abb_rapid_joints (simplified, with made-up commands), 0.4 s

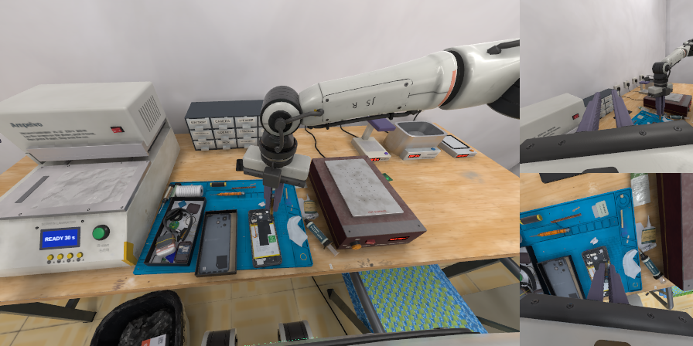R joints 109 23 -109 106 -75 75 101, 406 -62 94, 0 0 -100, -38 -93 0, 9. L joints 58 129 -71 126 29 47 -114, 377 345 355, 73 -68 1, -68 -73 0, 24. Torso joints 260. Base. Head -5 46. Camera 150 -7 481, 69 -6 -72, -9 -100 0
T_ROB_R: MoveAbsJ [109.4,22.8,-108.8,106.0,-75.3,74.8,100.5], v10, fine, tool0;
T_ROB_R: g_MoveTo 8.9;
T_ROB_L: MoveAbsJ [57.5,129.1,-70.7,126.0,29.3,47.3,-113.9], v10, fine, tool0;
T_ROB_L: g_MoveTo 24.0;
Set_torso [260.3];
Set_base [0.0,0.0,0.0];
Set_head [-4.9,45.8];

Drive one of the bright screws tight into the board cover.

T_ROB_R: MoveAbsJ [106.2,23.7,-104.9,105.7,-77.5,78.3,46.2], v40, fine, tool0;
T_ROB_R: g_MoveTo 0.0;
T_ROB_L: MoveAbsJ [57.5,129.2,-70.4,126.0,29.3,47.3,-113.6], v10, fine, tool0;
Set_torso [258.6];
